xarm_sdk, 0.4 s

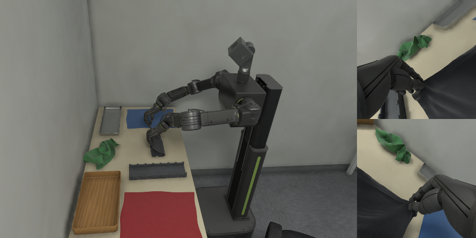R 547 -226 82, 5 14 -99, 100 0 5, 0, tips 13 32 105, 19 43 106, 3 39 105, -11 38 102, -23 40 92. L 541 -18 90, 5 -5 -100, -100 0 -5, 0, tips 13 -37 105, 18 -44 106, 3 -36 105, -11 -38 102, -23 -40 92. Base. Camera 636 1297 1069, -16 -84 -52, -99 14 7
right.set_servo_cartesian([547.5, -225.8, 82.0, 177.0, -8.0, 90.5])
right.set_gripper_position(0)
right.move_thumb(13.2, 32.2, 105.2)
right.move_index(18.7, 42.6, 105.7)
right.move_middle(3.0, 39.4, 104.9)
right.move_ring(-10.8, 38.0, 102.0)
right.move_little(-22.9, 39.7, 91.8)
left.set_servo_cartesian([541.3, -18.1, 90.0, -177.0, -3.1, -90.2])
left.set_gripper_position(0)
left.move_thumb(13.2, -36.8, 105.3)
left.move_index(17.6, -44.4, 106.2)
left.move_middle(2.7, -36.3, 104.6)
left.move_ring(-10.8, -37.9, 102.1)
left.move_little(-23.4, -40.0, 91.8)
base.move(0.0, 0.0, 0.0)

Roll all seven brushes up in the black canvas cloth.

right.set_servo_cartesian([566.0, -226.1, 70.5, 176.8, -8.0, 90.5])
right.move_thumb(14.2, 46.9, 99.9)
right.move_index(17.1, 34.1, 102.8)
right.move_middle(3.4, 36.8, 103.7)
left.set_servo_cartesian([559.5, -18.4, 79.3, -176.9, -3.2, -90.2])
left.move_thumb(16.1, -63.8, 93.0)
left.move_index(16.1, -26.3, 97.9)
left.move_middle(4.5, -31.5, 101.8)
left.move_little(-23.4, -40.5, 91.7)
base.move(0.0, 0.2, 0.0)
